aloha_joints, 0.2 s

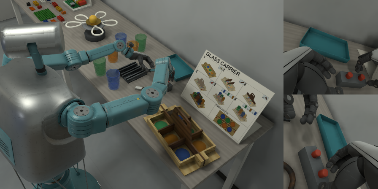R joints 92 20 -83 55 62 -53 18, 733 -159 59, 4 -12 -99, 94 34 0, 32, tips 15 23 124, 21 70 125, 4 71 125. L joints 74 1 -35 39 67 -52 38, 717 -26 85, -15 -85 -50, -96 -1 30, 32, tips 15 -23 124, 21 -70 125, 4 -70 125. Torso joints 210. Base. Camera -225 -831 1086, 53 48 -70, 68 -73 1
[1.292, 0.016, -0.602, 0.683, 1.169, -0.913, 0.670, 0.33, 0.015, -0.023, 0.124, 0.021, -0.070, 0.125, 0.004, -0.070, 0.125, 1.601, 0.353, -1.448, 0.951, 1.090, -0.922, 0.311, 0.34, 0.015, 0.023, 0.124, 0.021, 0.070, 0.125, 0.004, 0.071, 0.125, 0.210, 0.000, 0.000, 0.000]

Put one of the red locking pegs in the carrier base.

[1.292, 0.016, -0.602, 0.683, 1.170, -0.913, 0.669, 0.34, 0.015, -0.023, 0.124, 0.021, -0.071, 0.125, 0.004, -0.071, 0.125, 1.621, 0.329, -1.497, 0.993, 0.989, -0.967, 0.391, 0.34, 0.015, 0.023, 0.124, 0.021, 0.070, 0.125, 0.004, 0.071, 0.125, 0.210, 0.000, 0.000, 0.000]
